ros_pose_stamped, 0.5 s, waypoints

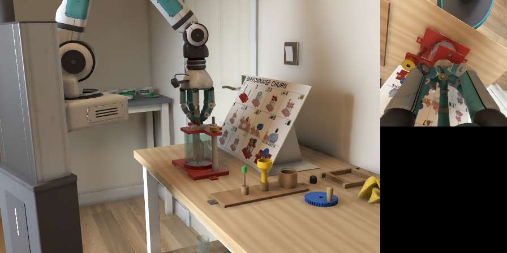R 361 -196 1023, 0 0 -100, 74 67 0, 14, tips 0 -15 146, 14 -5 146, 9 11 147, -9 12 147, -15 -5 146. Base. Camera -539 -1160 1285, 65 73 -22, 74 -67 -3
pose: {position: {x: 0.3608, y: -0.1963, z: 1.0235}, orientation: {x: 0.405, y: 0.914, z: -0.001, w: 0.003}}
gripper: {position: 0.0139}
thumb: {thumb_x: 0.0000, thumb_y: -0.0152, thumb_z: 0.1465}
index: {index_x: 0.0139, index_y: -0.0048, index_z: 0.1462}
middle: {middle_x: 0.0088, middle_y: 0.0114, middle_z: 0.1465}
ring: {ring_x: -0.0087, ring_y: 0.0124, ring_z: 0.1465}
little: {little_x: -0.0151, little_y: -0.0050, little_z: 0.1464}
base: {forward: 0.0000, left: 0.0000, turn_left: 0.000}

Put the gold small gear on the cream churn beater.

pose: {position: {x: 0.3603, y: -0.1961, z: 1.0154}, orientation: {x: 0.405, y: 0.914, z: -0.001, w: 0.003}}
gripper: {position: 0.0005}
thumb: {thumb_x: 0.0000, thumb_y: -0.0078, thumb_z: 0.1425}
index: {index_x: 0.0044, index_y: -0.0029, index_z: 0.1412}
middle: {middle_x: 0.0038, middle_y: 0.0039, middle_z: 0.1415}
ring: {ring_x: -0.0048, ring_y: 0.0033, ring_z: 0.1415}
little: {little_x: -0.0061, little_y: -0.0015, little_z: 0.1414}
base: {forward: 0.0001, left: -0.0001, turn_left: 0.000}
